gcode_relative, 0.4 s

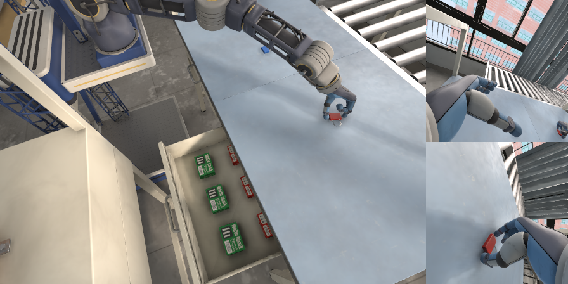R 790 -644 812, -12 -38 -92, 96 -29 0, 28, tips 12 11 104, 12 66 105, 5 37 62, -8 34 55. L 646 -18 1089, 28 -91 -30, -95 -32 6, 81, tips 13 10 103, 18 -89 104, 3 -89 105, -11 -90 102. Camera 341 -912 1395, 7 49 -87, 94 -33 -11

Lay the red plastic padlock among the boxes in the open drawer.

T1 G91 G1 X0.1 Y0.1 Z0.0 A0.0 B0.0 C0.0 S4.4
T1 M100 (thumb) 1.2 9.1 -2.8
T1 M100 (index) 1.6 -9.0 -2.8
T1 M100 (middle) 0.2 -0.1 -2.8
T1 M100 (ring) 0.0 0.0 -3.1
T2 G91 G1 X0.0 Y0.1 Z0.0
